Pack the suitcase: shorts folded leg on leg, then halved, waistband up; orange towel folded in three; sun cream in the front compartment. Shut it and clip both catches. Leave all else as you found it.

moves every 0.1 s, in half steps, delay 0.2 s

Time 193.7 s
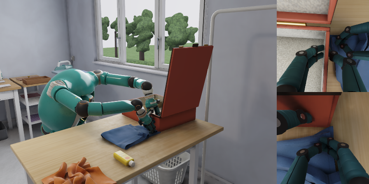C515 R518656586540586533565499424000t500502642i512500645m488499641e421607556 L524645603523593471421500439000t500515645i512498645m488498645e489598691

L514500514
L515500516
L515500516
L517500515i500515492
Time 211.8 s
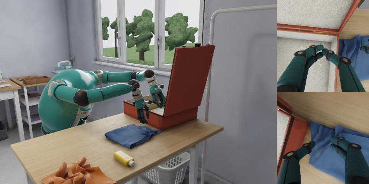C515 R509634583532594508454523414038t500472645i512527647m488527647e421590554 L536625619532587463424500435000t500505645i512493646m488496647e494591709

R500498502507530503500t500501500 L516502513t500482490i500513494m500516492
R498498500505530503500 L516504512498500498500t500490494i500507497m500510495
R498498500505532505500 L514504510t500497498i500501499m500504498
R500498502505532505500 L514504510t500502500i500497501m500499500
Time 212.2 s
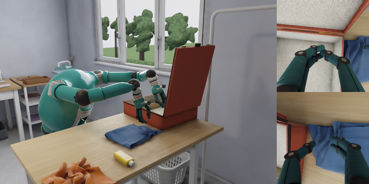C515 R509633584531595506437525427036t500473646i512526647m488527647e422590555 L539625621533586462424500435000t500501643i512496645m488498646e494592712

R500500502505532503500 L514504510500500498500t500502500
R500500502507532503500 L511504508498500498500
R500500500507530505500 L509504507498500498500
R500500500505530505500 L509504507
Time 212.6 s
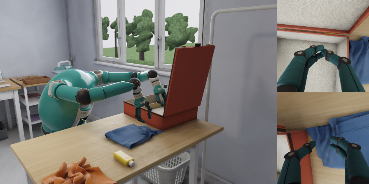C515 R509633584529596502418526448036t500473646i512526647m488526647e424589556 L542626623534585461424500435000t500504644i512494645m488496646e494593714

R500500500505532503500 L509504505
R500500502506532501500 L507506503
R500500502506530499500 L504508501i500501500
R500500500506530499500 L505510503
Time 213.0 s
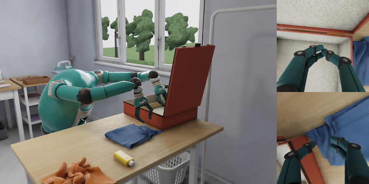C515 R509633584527596500409525468036t500473646i512526647m488526647e425589558 L544627624535585460424500435000t500504644i512494645m488496646e494593715

R502500500506532501500 L507510503
R502502502506532501500 L507512503
R502502502506530499500 L506516501
R500502502506532499500 L504518501
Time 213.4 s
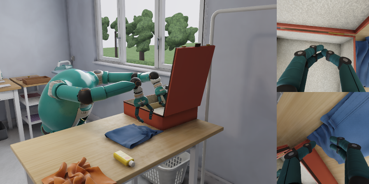C515 R509633584526596498404526495036t500473646i512526647m488526647e425589558 L545630625535585460424500435000t500504644i512494645m488496646e494594715

R500502502506532499500 L504518501
R502502502506530499500 L504520501m500501500
R502502502506530501500 L504522501
R502502502506532501500 L504522499
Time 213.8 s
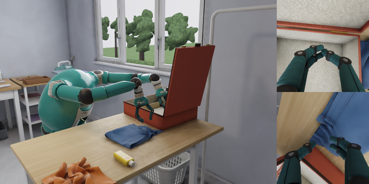C515 R509634585527596497405527516036t500473646i512526647m488526647e426590559 L546633625535585460424500435000t500504644i512494645m488496646e494596715

R502502502506532499500e503494504 L504524499t500499500
R502502502506532499500 L504526499
R503502504506532499500 L504526499
R503506504506530501500 L504526499
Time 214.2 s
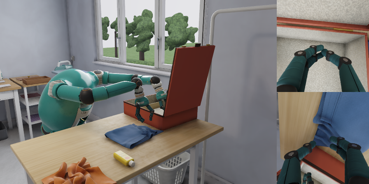C515 R510634585526597495413525543036t500473646i512526647m488526647e427589560 L547639625535585460424500435000t500504644i512494646m488496646e494599715

R502506502506530501500 L504526499
R502504502506530499500 L504526499
R502502502506526499500 L502524500
R502502502504522499500 L502520500
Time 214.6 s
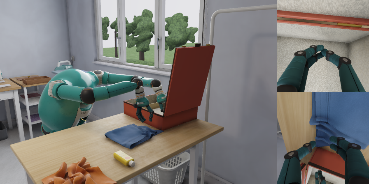C515 R510635585524597494426523563036t500473646i512526647m488526647e428590561 L548645625535585460424500435000t500504644i512494646m488496646e493602715

R500502502502516500500 L502514500
R500502502502508500500 L500508500
hold
hold
